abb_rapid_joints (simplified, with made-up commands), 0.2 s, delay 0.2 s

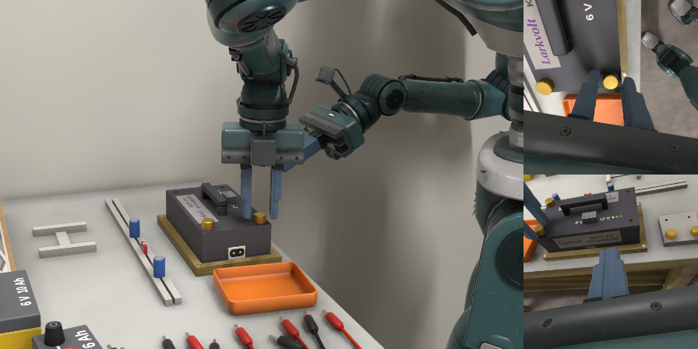R joints -1 25 -47 118 13 -35 3, 362 29 99, 56 68 -47, 78 -63 1, 0. L joints 77 51 -112 121 -115 67 -169, 337 195 79, 0 -1 -100, -91 -42 0, 26. Torso joints 508. Base. Camera -40 1138 451, 35 -89 -30, -93 -38 3
T_ROB_R: MoveAbsJ [-1.0,25.2,-47.3,117.5,13.2,-35.5,2.6], v10, fine, tool0;
T_ROB_R: g_MoveTo 0.0;
T_ROB_L: MoveAbsJ [76.9,51.1,-111.8,120.5,-115.0,67.1,-168.8], v10, fine, tool0;
T_ROB_L: g_MoveTo 26.4;
Set_torso [508.2];
Set_base [0.0,0.0,0.0];

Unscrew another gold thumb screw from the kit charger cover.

T_ROB_R: g_MoveTo 0.3;
T_ROB_L: MoveAbsJ [76.8,50.8,-112.0,120.2,-115.1,66.8,-170.4], v10, fine, tool0;
T_ROB_L: g_MoveTo 8.4;
